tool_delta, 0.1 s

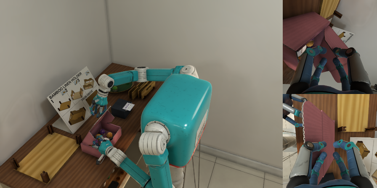R -280 1021 1171, -32 92 -24, -38 11 92, 27, tips 0 -20 123, 20 0 123, 0 20 123, -20 0 123. L -272 1130 1054, -64 21 74, -77 -26 -59, 26, tips 0 20 123, 20 0 123, 0 -20 123, -20 0 123. Base. Camera 1261, -1 60 80, 100 2 0

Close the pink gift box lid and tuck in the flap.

R499500500500500500499t500500500i500500500m500500501r500500500 L498497478500500500499t500499499i499500500m500500500r500500500 B500500500
